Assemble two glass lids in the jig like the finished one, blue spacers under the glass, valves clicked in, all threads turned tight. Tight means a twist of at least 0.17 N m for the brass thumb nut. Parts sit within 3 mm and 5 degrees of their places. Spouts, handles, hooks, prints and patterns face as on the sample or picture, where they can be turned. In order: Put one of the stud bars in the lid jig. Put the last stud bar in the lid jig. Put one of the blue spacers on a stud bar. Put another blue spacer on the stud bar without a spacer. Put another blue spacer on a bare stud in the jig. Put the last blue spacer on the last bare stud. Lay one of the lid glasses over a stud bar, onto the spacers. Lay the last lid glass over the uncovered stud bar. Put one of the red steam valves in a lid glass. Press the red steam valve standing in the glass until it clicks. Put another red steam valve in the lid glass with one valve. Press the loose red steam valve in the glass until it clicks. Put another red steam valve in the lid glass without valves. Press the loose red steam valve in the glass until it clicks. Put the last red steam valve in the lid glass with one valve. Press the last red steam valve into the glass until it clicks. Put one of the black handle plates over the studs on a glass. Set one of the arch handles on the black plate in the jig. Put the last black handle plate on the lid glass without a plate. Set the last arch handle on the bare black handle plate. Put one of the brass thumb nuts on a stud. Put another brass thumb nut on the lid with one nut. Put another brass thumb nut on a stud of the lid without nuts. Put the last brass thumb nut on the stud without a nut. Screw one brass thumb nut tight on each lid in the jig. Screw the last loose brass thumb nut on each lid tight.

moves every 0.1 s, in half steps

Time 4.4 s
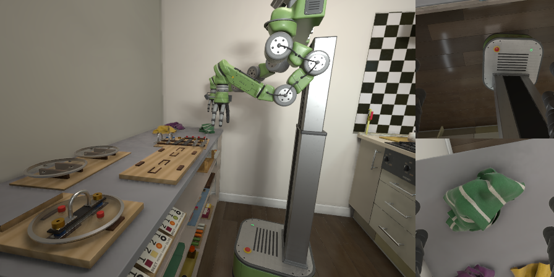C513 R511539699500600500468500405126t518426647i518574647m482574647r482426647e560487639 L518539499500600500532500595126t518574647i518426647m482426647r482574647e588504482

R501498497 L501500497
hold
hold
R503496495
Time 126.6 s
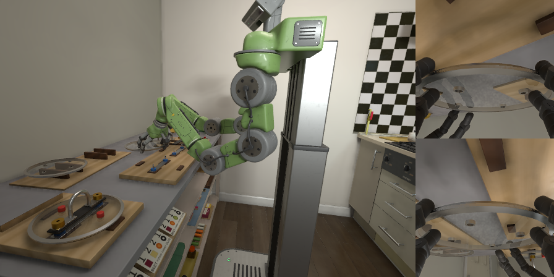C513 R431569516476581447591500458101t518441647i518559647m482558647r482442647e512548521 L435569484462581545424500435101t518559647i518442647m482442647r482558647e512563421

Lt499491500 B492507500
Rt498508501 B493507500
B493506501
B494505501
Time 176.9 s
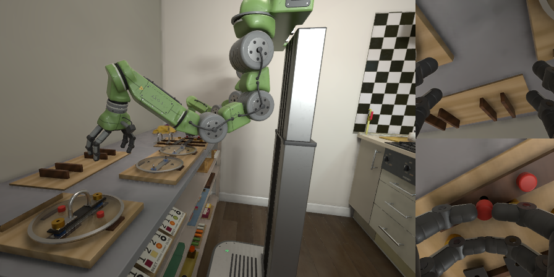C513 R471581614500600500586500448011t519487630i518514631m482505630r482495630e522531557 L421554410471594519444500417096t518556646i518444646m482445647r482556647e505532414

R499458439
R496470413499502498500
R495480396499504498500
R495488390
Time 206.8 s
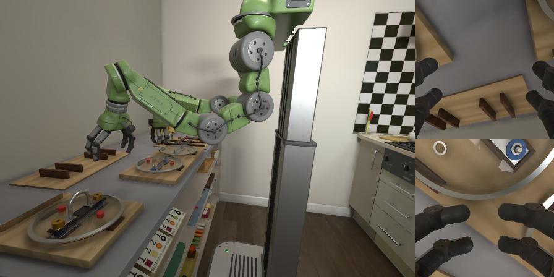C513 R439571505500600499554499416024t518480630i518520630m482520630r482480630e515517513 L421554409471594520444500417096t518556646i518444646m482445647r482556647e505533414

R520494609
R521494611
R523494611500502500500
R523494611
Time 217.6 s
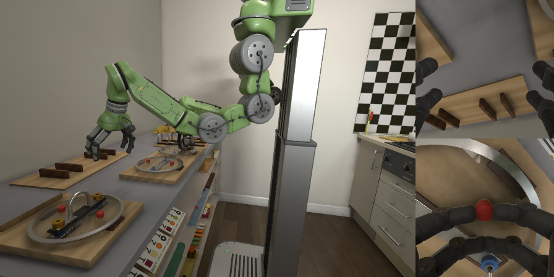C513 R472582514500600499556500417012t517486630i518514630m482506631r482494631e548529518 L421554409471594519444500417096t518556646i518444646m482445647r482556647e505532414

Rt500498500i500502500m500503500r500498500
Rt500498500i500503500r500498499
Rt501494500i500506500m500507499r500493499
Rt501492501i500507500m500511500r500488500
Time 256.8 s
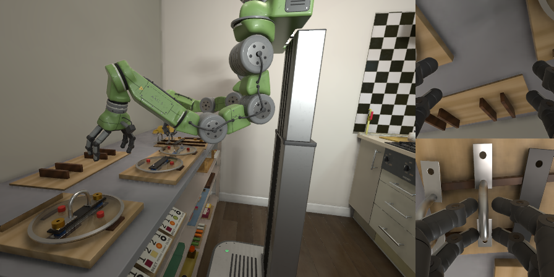C513 R438574585500600500599500486011t518487647i518515647m482514647r482486647e505520547 L421554409471594519444500417096t518556646i518444646m482445647r482556647e505532414

Rt500506500i500495500m500495500r500505500
Rt500503500i500498500m500494500r500505500
Rt500504498i500494498m500494498r500505498
Rt500510495i500484493m500485493r500514493
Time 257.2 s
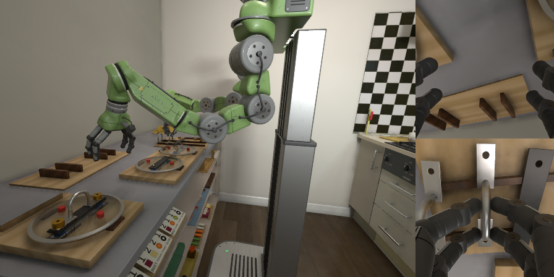C513 R438573585500600500599500486007t518490648i518513647m482512648r482489648e505520547 L421554409471594519444500417096t518556646i518444646m482445647r482556647e505532414

Rt500516491i500476487m500477487r500523487
Rt500517491i500475487m500476487r500525487
Rr500524487
hold
hold
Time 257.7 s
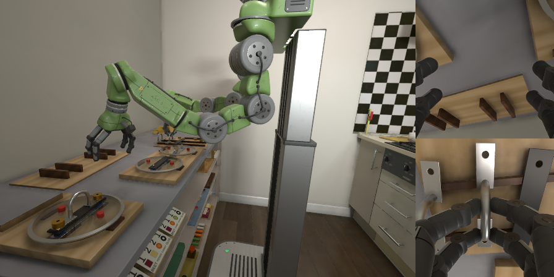C513 R438574586500600500599500485003t518491646i518511646m482510646r482490646e505520547 L421554409471594519444500417096t518556646i518444646m482445647r482556647e505532414

R501480496
R502464487
R505462458e506496479
R510468429500502500500e509508465
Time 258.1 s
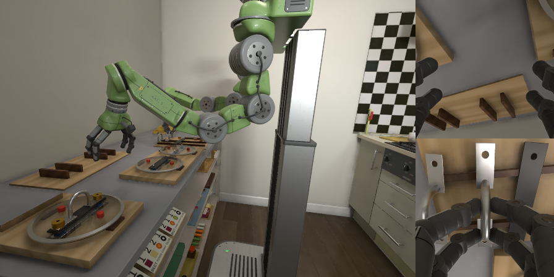C513 R438568582500600500599500485003t518491646i518511646m482510646r482490646e505519545 L421554409471594519444500417096t518556646i518444646m482445647r482556647e505532414

R511472408e518506454 Le498500501
R511476395
R512482391
R512484392
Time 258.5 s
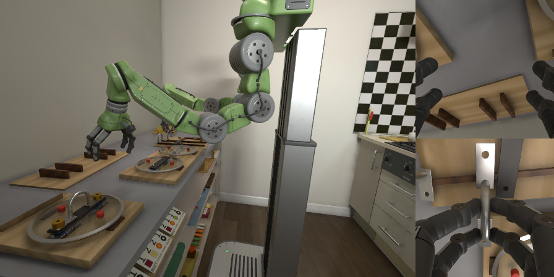C513 R440563561499600501599501485003t518491646i518511646m482510646r482490646e511521535 L422554409471594519444500417096t518556646i518444646m482445647r482556647e505532414

R510482391497502499500
R510484393
R512488391
R512494391
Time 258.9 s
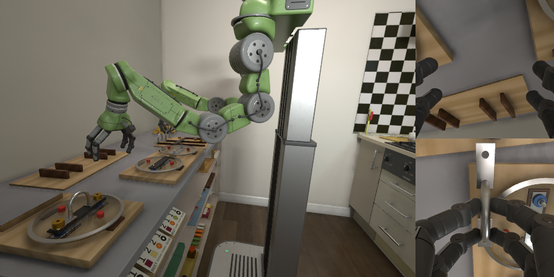C513 R442560538499600500599501484003t518491646i518511646m482510646r482490646e516519525 L421554409471594519444500417096t518556646i518444646m482445647r482556647e505532414

R512496391499502498500
R512498391
R512498391
R512498392
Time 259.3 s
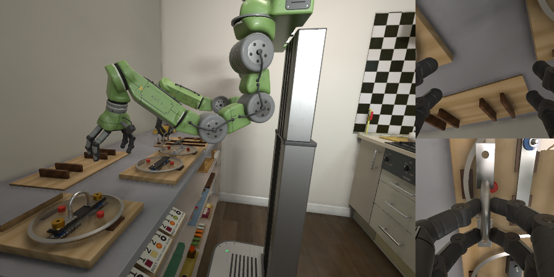C513 R444560515500600501599500483003t518491646i518511646m482510646r482490646e519518517 L421554409471594519444500417096t518556646i518444646m482445647r482556647e505532414

R512496392
R513496394498502501500
R511496395
R510498393
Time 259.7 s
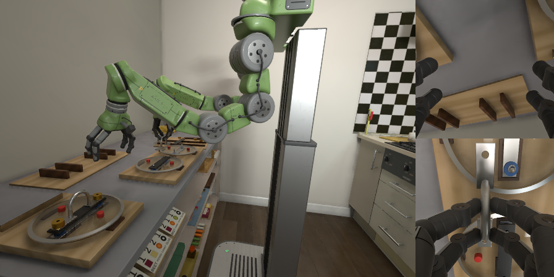C513 R446559495500600501598500482003t518491646i518511646m482510646r482490646e519516509 L421554409471594519444500417096t518556646i518444646m482445647r482556647e505532414

R512498392
R511498395497502499500
R511498401
R510502412
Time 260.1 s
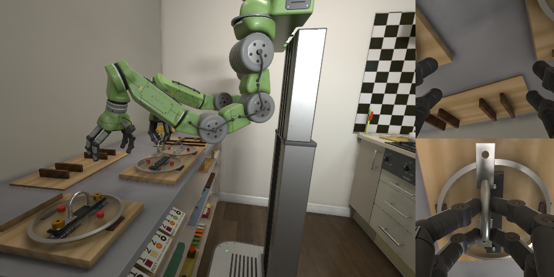C513 R448559469501600500598500481003t518491646i518511646m482510646r482490646e517513501 L421554409471594519444500417096t518556646i518444646m482445647r482556647e505532414

R508512436e490508472
R506518462
R505512484
hold
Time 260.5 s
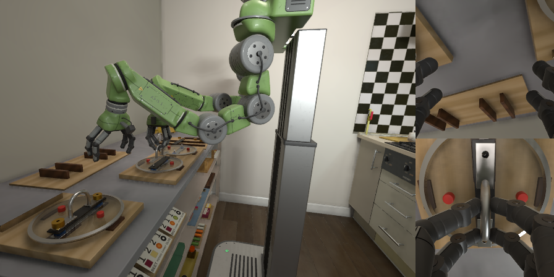C513 R449562459500600500598500481003t518491646i518511646m482510646r482490646e516515496 L421554409471594519444500417096t518556646i518444646m482445647r482556647e505532414

hold
hold
hold
hold
R501500504
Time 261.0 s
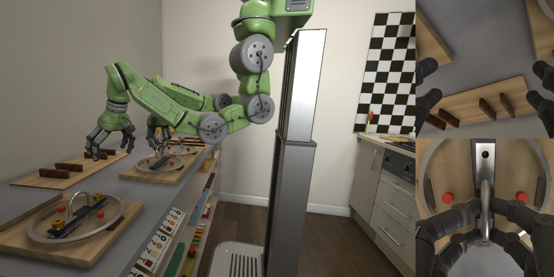C513 R449562459500600500598500481003t518491646i518511646m482510646r482490646e516515496 L421554409471594519444500417096t518556646i518444646m482445647r482556647e505532414

hold
hold
hold
R504506505498498501500
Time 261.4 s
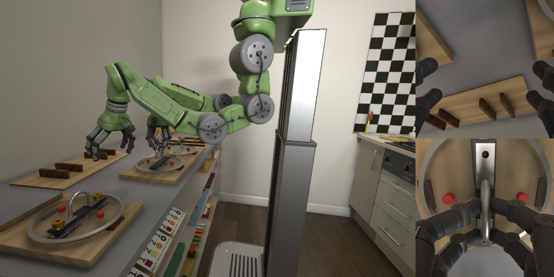C513 R449563460500600500598500481003t518491646i518511646m482510646r482490646e516515496 L421554409471594519444500417096t518556646i518444646m482445647r482556647e505532414

R504514505494496502500
R504514505
R503510503
R503508501
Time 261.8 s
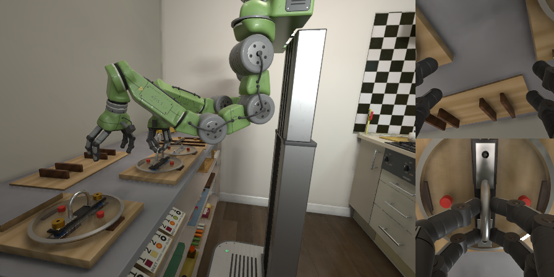C513 R450566460500600497599500483003t518491646i518511646m482510646r482490646e517517498 L421554409471594519444500417096t518556646i518444646m482445647r482556647e505532414

R502506499
R503506501
R503506501
R503504501
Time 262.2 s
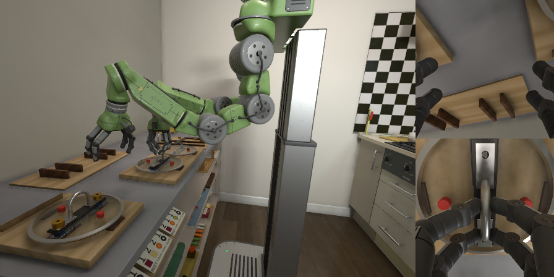C513 R450568460500600497599500483003t518491646i518511646m482510646r482490646e517518498 L421554409471594519444500417096t518556646i518444646m482445647r482556647e505532414

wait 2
R503502501
R503506501t500512494i500482491m500482490r500518491
Rt500504499i500493498m500493498r500506498
Rt500499500i500501500m500501500r500499500
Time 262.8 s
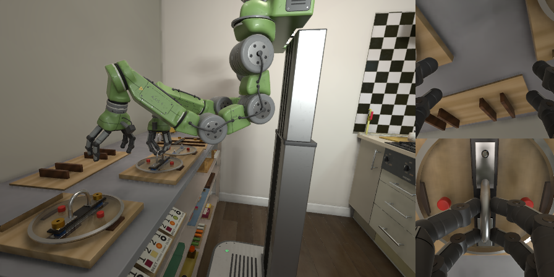C513 R450568460500600497599500483005t518491647i518512646m482511647r482489646e517519498 L422554409471594519444500417096t518556646i518444646m482445647r482556647e505532414

Rt500499500i500501500m500501500r500499500
Rt500498500i500502500m500502500r500499500
Rt500498500i500502500m500502500r500498500
Rt500494500i500506500m500505500r500494500
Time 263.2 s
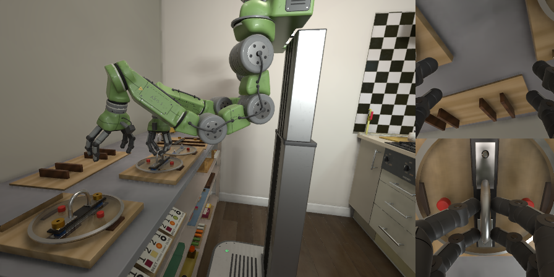C513 R449569460500600497599500483010t518488647i518514647m482513647r482487647e517519498 L421554409471594519444500417096t518556646i518444646m482445647r482556647e505532414

Rt500492500i500507500m500506500r500493500
Ri500504500
hold
hold
hold
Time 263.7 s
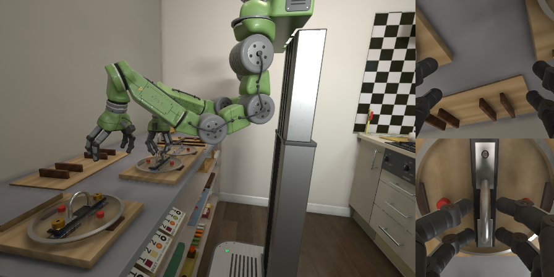C513 R450569460500600497599500483022t518481647i518519647m482519647r482481647e517519498 L421554409471594519444500417096t518556646i518444646m482445647r482556647e505532414

R503480501
R503462501
R503454501
R503458503
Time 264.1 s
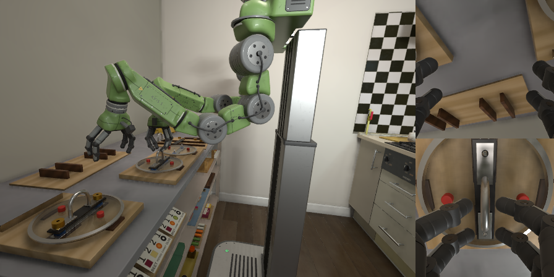C513 R450562460500600497599500483022t518481647i518519647m482519647r482481647e517516498 L421554409471594519444500417096t518556646i518444646m482445647r482556647e505532414

R503472501
R501488502
hold
hold
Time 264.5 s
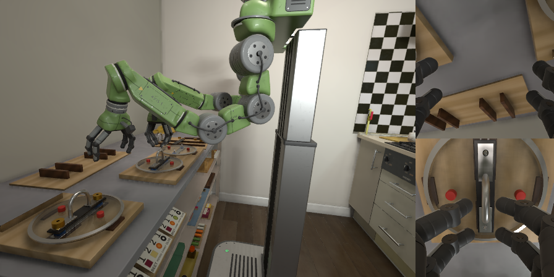C513 R449559460500600497599500483022t518481647i518519647m482519647r482481647e516513497 L421554409471594519444500417096t518556646i518444646m482445647r482556647e505532414

Ri500501500m500501500
Rt500492502i500508502m500508502r500492502
Rt500475505i500526505m500526505r500475505
Rt500457503i500543503m500543503r500457503
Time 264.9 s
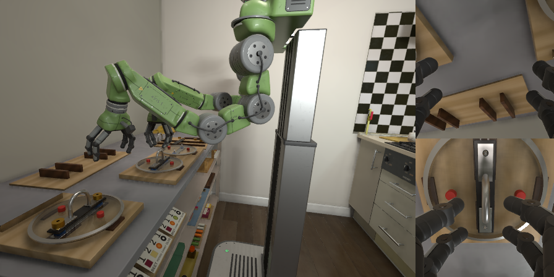C513 R449559460500600497599500483053t518465651i518534651m482534651r482466651e516513497 L421554409471594519444500417096t518556646i518444646m482445647r482556647e505532414

Rt500458499i500546498m500546498r500454498
Rt501470495i500532495m500532495r500468495
Rt501485495m500516495
hold
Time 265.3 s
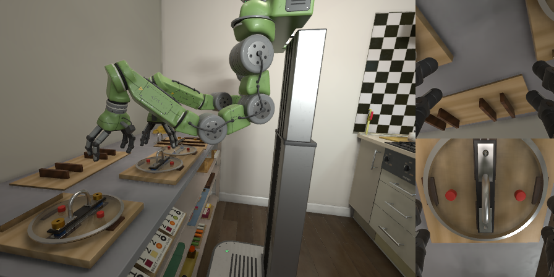C513 R449559460500600497599500483126t519427647i518573647m482573647r482428647e516513497 L421554409471594519444500417096t518556646i518444646m482445647r482556647e505532414

hold
hold
R504500513t500512501i500495500m500495500r500505500
R503502528t500515501i500489500m500489500r500510500
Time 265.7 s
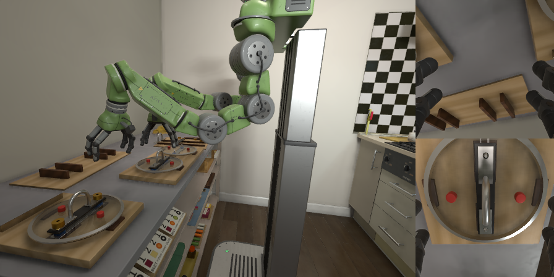C513 R450559462500600497599500483122t519432647i518571647m482571647r482430647e517514498 L421554409471594519444500417096t518556646i518444646m482445647r482556647e505532414

R505504545i500489500m500488500r500511500
R505506558t500507499i500490499m500489499r500510499
R505510572500502500500t500504499i500490499m500489499r500510499
R505510583t500504500i500489500m500489500r500511500
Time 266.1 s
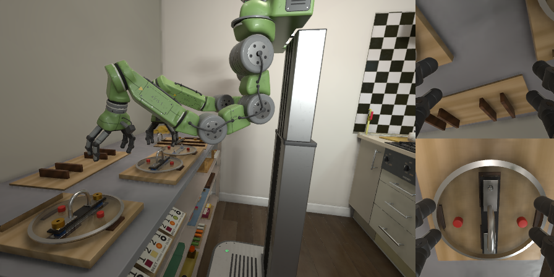C513 R450561475500600497598500482097t519443647i518556646m482555646r482444647e520516503 L421554409471594519444500417096t518556646i518444646m482445647r482556647e505532414

R504510587503502501500t500505500i500488500m500487500r500512500
R504510587t500506500i500488498m500487496r500512498
R504510587502502499500t500507500i500488494m500488492r500512494
R504512587t500508500i500487488m500487486r500512488
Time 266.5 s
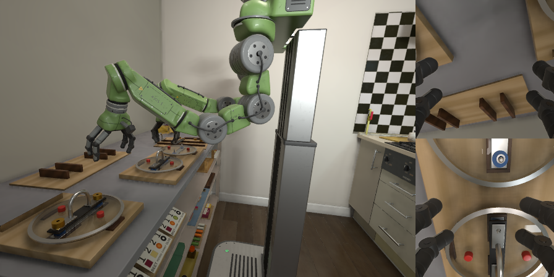C513 R450563493500600498598500481074t519451647i518541643m482539641r482459643e523519510 L421554409471594519444500417096t518556646i518444646m482445647r482556647e505532414

R504512587t500508498i500487486m500488488r500512486
R506512587t500509494i500489490m500489492r500511490
R506510587502502499500t500509491i500495495m500497497r500505495
R506510587t500510487i500498498m500497499r500503498
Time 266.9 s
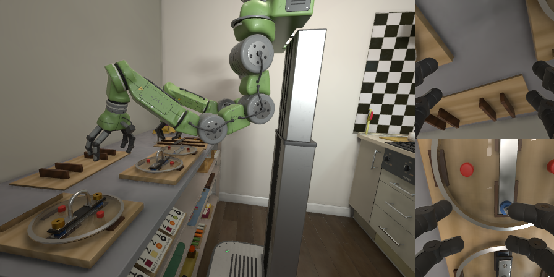C513 R451566512500600498598500480050t519462640i518529631m482528631r482471631e526521516 L421554409471594519444500417096t518556646i518444646m482445647r482556647e505532414

R504510587503502501500t500511489i500497499r500503499e499518523 Le498498501
R504512587t500509493m500498500
R504510587t500502502i500497499m500497499r500503499
R504508587502502499500i500492498m500491497r500508498
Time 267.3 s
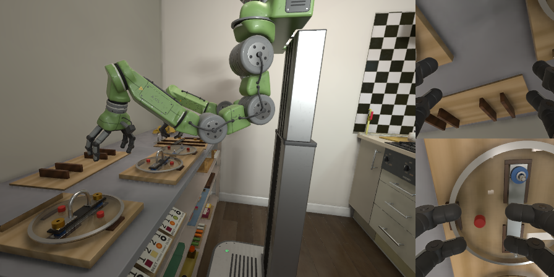C513 R451568530500600498598500479039t519471633i518526630m482526630r482474630e526524521 L421554409471594519444500417096t518556646i518444646m482445647r482556647e505532414

R506510587t500497500i500500501m500499500r500501501
R505512585t500501497m500502501r500499501
R503510585503502501500t500502496
R504510587t500502498
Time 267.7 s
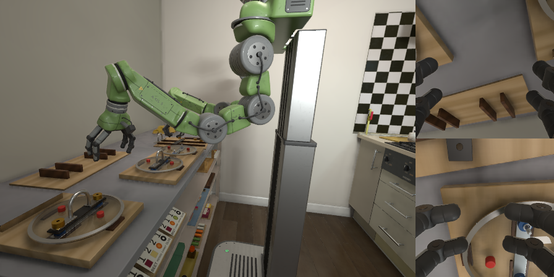C513 R451571549500600499598500478038t519471631i518526631m482526631r482475631e524526527 L421554409471594519444500417096t518556646i518444646m482445647r482556647e505532414

R506510587t500503499
R506510587503502501500
R503510585
R503510583
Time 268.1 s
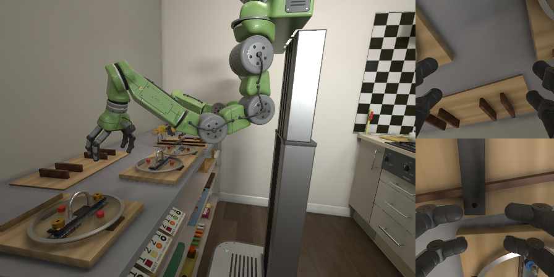C513 R452574567500600499597500477036t519474630i518526631m482526631r482474631e521527534 L421554409471594519444500417096t518556646i518444646m482445647r482556647e505532414

R504508575502502499500
R504506562
R503504547
R503502533
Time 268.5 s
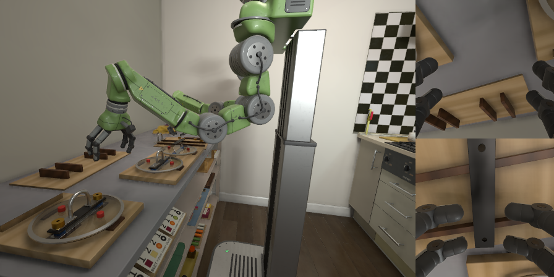C513 R452575580500600500597500476036t519474630i518526631m482526631r482474631e518526541 L421554409471594519444500417096t518556646i518444646m482445647r482556647e505532414

R503502516
hold
R502498499
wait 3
R501500497
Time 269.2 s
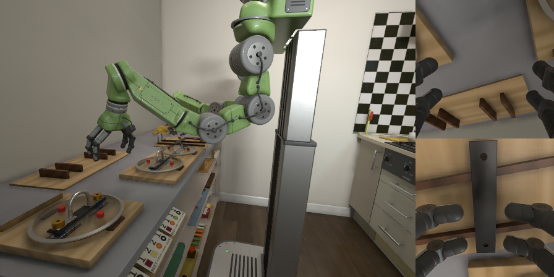C513 R452575581500600500597500476036t519474630i518526631m482526631r482474631e517527542 L421554409471594519444500417096t518556646i518444646m482445647r482556647e505532414

hold
R503498497
hold
hold
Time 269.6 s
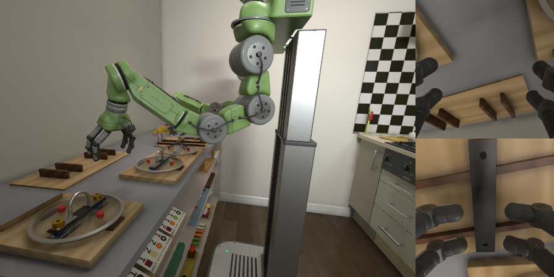C513 R452575581500600500597500476036t519474630i518526631m482526631r482474631e517527541 L421554409471594519444500417096t518556646i518444646m482445647r482556647e505532414

hold
R502518499
R502536499
R502544499501502502500
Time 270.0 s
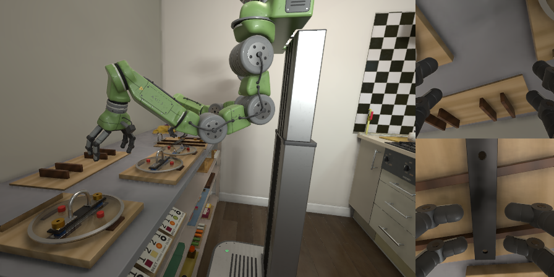C513 R452580580500600500597500476036t519474630i518526631m482526631r482474631e518528541 L421554409471594519444500417096t518556646i518444646m482445647r482556647e505532414

R500538500
R502530499
R503520501
R502510499
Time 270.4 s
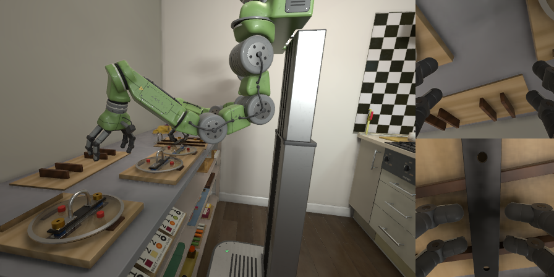C513 R452586581499600500597501475036t519474630i518526631m482526631r482474631e518532541 L421554409471594519444500417096t518556646i518444646m482445647r482556647e505532414

hold
hold
Rt500503501i500497500m500497500r500503500
Rt500505501i500495500m500495500r500505500
Rt500504500i500495500m500495500
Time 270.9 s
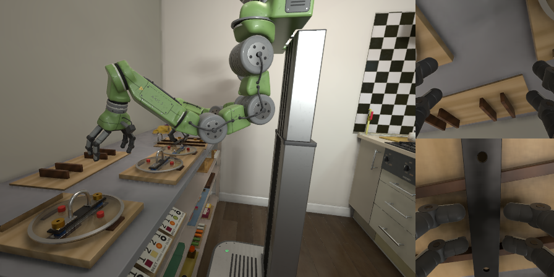C513 R452587581499600500597501475031t519476631i518524631m482524631r482476631e518532541 L421554409471594519444500417096t518556646i518444646m482445647r482556647e505532414

Rt500503500i500495500m500495500r500505500
Rt500502500i500495500m500495500r500505500
Rt500502500i500495500m500495500r500505500
Rt500499499i500498499m500499499r500501499
